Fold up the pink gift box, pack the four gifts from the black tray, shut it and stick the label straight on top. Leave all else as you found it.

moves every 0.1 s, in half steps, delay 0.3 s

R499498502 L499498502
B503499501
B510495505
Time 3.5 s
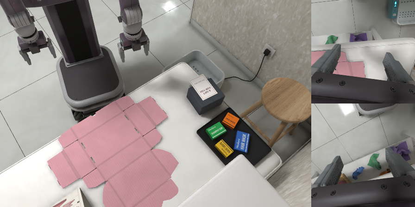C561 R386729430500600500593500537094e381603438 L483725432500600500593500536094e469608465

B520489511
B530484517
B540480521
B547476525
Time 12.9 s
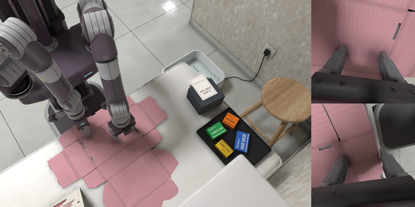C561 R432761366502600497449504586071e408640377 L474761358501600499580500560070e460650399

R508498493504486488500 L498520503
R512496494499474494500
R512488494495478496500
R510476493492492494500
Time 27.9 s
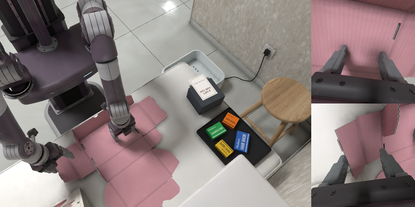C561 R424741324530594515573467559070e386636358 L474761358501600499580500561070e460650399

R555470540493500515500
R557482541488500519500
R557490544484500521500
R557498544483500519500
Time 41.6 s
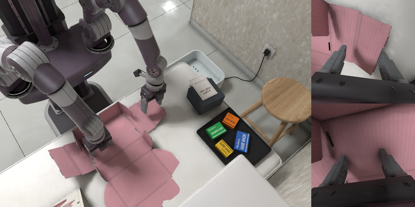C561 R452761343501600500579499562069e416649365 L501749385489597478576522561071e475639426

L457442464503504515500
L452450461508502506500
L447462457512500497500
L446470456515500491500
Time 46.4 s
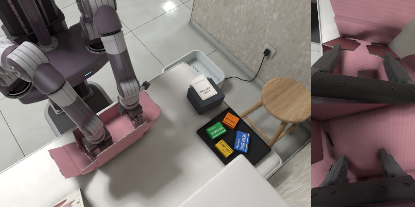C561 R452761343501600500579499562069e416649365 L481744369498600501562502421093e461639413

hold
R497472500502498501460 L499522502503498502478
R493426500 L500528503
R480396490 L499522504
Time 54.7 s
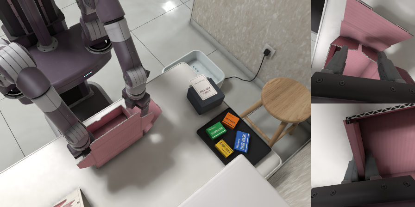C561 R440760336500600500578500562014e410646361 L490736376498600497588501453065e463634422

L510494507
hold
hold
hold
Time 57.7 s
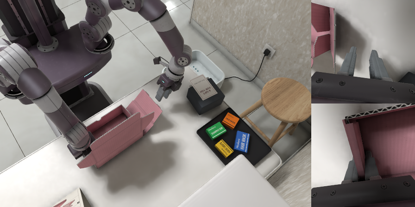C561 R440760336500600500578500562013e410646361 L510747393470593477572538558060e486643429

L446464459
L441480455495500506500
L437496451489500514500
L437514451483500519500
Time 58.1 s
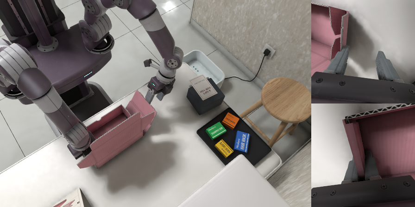C561 R440760336500600500578500562013e410646361 L500739385471593477573537558060e478638428

L441526455480500523500
L449530461485500519500
L456530466491500511500
L456528469
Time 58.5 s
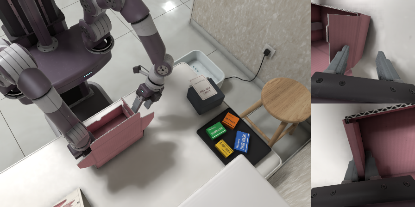C561 R440760336500600500578500562013e410646361 L487741375459586468567552553060e477640424

L461530472
L477540485504500495500
L492548497510500487500
L501542506516500479500
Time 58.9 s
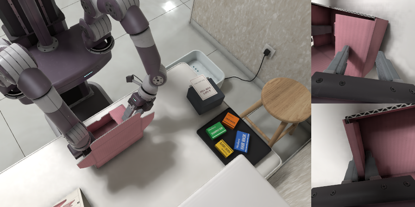C561 R440760336500600500578500562013e410646361 L479747368455582465565557551060e477644418

L508526509519500475500
L510514510522500471500
L510512510523500470500
L510510510523500470500
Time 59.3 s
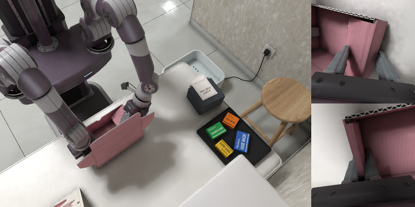C561 R440760336500600500578500562013e410646361 L479755368467591474571542556060e474646414

L510510507524500473500
L508510506524500473500
L506508505522500471500
L505504504513500480500
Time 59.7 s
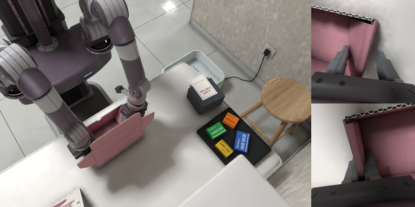C561 R440760336500600500578500562013e410646361 L481757370487599490577517561060e469644410

hold
L500500503
hold
L499500502502500501460
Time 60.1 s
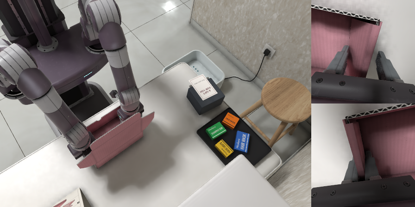C561 R440760336500600500578500562013e410646361 L482758370500600500579500562060e465644406

L499500502502500501460
L499498502500500500460
R494506501500500500500 L504500505501500498472
hold
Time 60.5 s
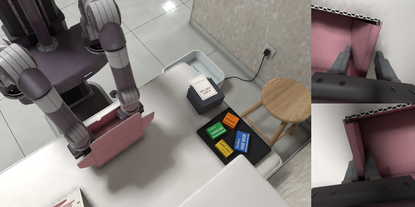C561 R441760336500600500578500562014e410646361 L481758370499600500579501562028e465644406

R497504500 L500500500
hold
L498498499
L497496500
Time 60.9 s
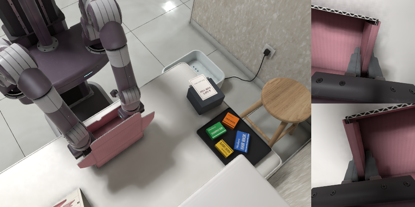C561 R440760336500600500578500562013e410646361 L482758371499600499579501562015e465644407

hold
hold
hold
R499504502
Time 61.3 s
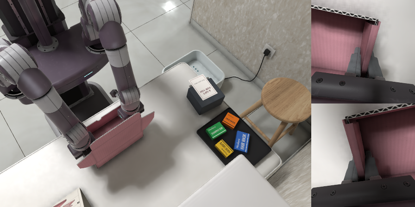C561 R440760336500600500578500562013e410646361 L482758371500600500579500562014e465644407

hold
hold
L497496498
L497494498
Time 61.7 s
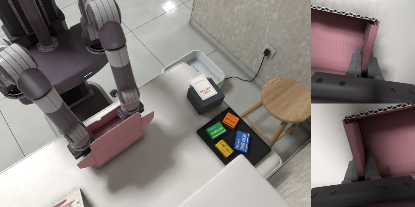C561 R440760336500600500578500562013e410646361 L482758371500600500579499562013e465644407

L497494498
hold
hold
L497506498499500502505
L497514498
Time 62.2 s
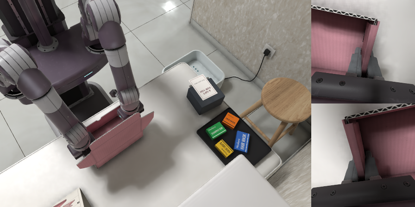C561 R440760336500600500578499562013e410646361 L482757371501600501579499562013e464644407

L497518498
L498522499
L498522499500500500505
L498520499
L497512500
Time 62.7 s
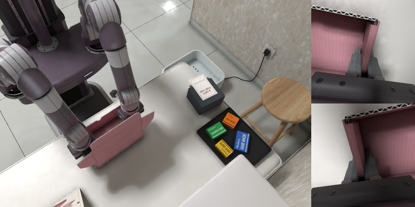C561 R440760336500600500578500562013e410646361 L482759371500600500579499562014e465645406

L496508499
L497506500
hold
hold
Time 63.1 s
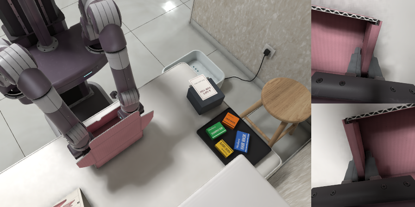C561 R440760336500600500578500562013e410646361 L482760370501600500579499562014e465645406

R500500500
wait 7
R500498500500500500513
hold
hold
R499500502
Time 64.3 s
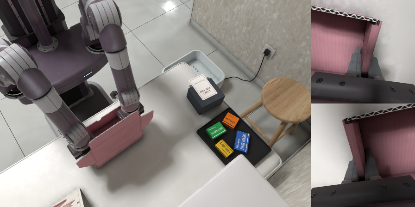C561 R440760336500600500578500562021e410646361 L482760370501600500579500562013e465645406

R499492502
R499460502
R497424498
R489404489500502497500
R476402472500502493500
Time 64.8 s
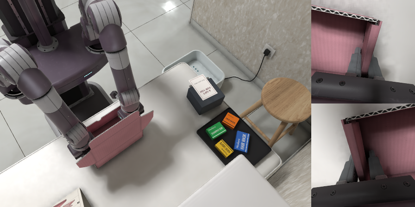C561 R440759336500600500578500562026e408644362 L482760370501600500579500562013e465645406

R462422438501500486500
R455448410501500478500
R472466392499500474500
R503476391497500475500
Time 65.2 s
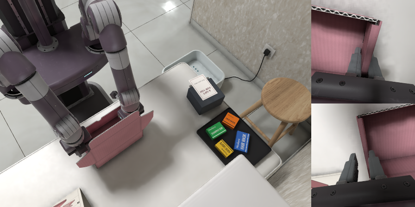C561 R437739332505600500579496562026e396635366 L482760370500600500579500562013e465645405

R547484415494500478500
R571490454493500482500 L497506500
R543492503494500488500
R500496540
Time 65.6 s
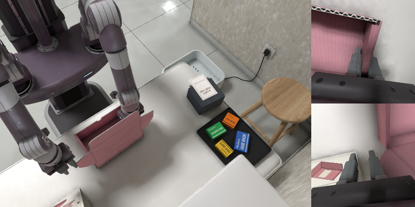C561 R435732310522597500577483562026e392637357 L482760370501600500579500562013e465645406

R485502562
R492504567
R500502566
R506502565
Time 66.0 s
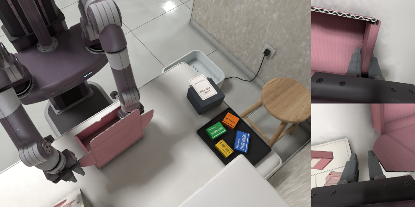C561 R440731311530595497575479563024e391635361 L482760370500600500578500563014e465645406

R514500561498500499500
R523498555497502498500
R533498548495502496500
R531500544497500498500
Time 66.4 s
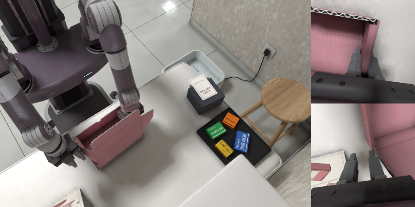C561 R440731325529595496575479563026e390632368 L482760370500600500578500563014e465645405

R502504547504498508500
R474514553510498520500
R487528560510498533500
R513546563507500540500
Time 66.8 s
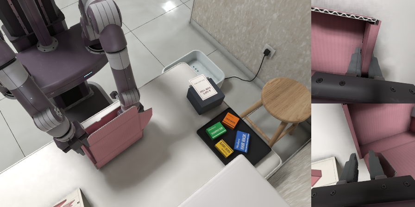C561 R446732335530595493576480562026e391630374 L482760370500600500578500562014e465645405

R521566549504500534500
R517582531503500520500
R508590516501500508500
R502586507
